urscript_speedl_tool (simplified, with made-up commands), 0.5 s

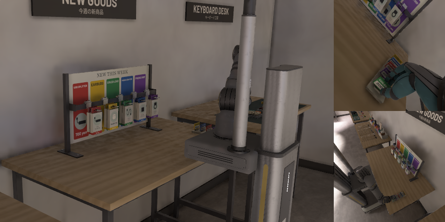R 319 572 2087, -4 100 3, -81 -5 59, 16, tips 13 25 105, 18 53 105, 3 54 105. Base. Camera 622, 1 22 97, 100 -3 0

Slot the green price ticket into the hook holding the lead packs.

speedl(in_tool([0.000, 0.001, 0.004, 0.00, 0.00, 0.00]), a=5)
rq_move(228)
set_thumb([0.000, 0.012, -0.002])
set_index([0.000, -0.004, 0.000])
set_middle([0.000, -0.007, 0.000])
set_base([0.000, 0.000, 0.000])
